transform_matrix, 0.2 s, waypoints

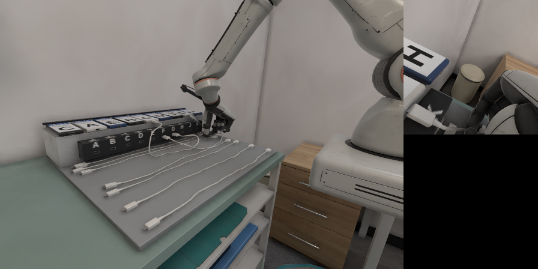R 629 -48 12, 22 -6 -97, 0 -100 7, 0, tips 24 58 154, 27 72 156, 10 64 89, -14 61 80, -31 59 73. Base. Camera 122 627 254, 62 -74 -27, -76 -65 5
matrix: 0.975 0.003 0.220 0.629 0.017 -0.998 -0.064 -0.048 0.220 0.066 -0.973 0.012; gripper: 0.000; thumb: 0.024 0.058 0.154; index: 0.027 0.072 0.156; middle: 0.010 0.064 0.089; ring: -0.014 0.061 0.080; little: -0.031 0.059 0.073
base: 0.000 0.000 0.000

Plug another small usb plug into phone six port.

matrix: 0.977 0.001 0.214 0.605 0.016 -0.998 -0.066 -0.047 0.213 0.068 -0.975 0.010; thumb: 0.027 0.076 0.144; index: 0.031 0.054 0.144; middle: 0.009 0.063 0.090; ring: -0.014 0.061 0.079; little: -0.030 0.059 0.072
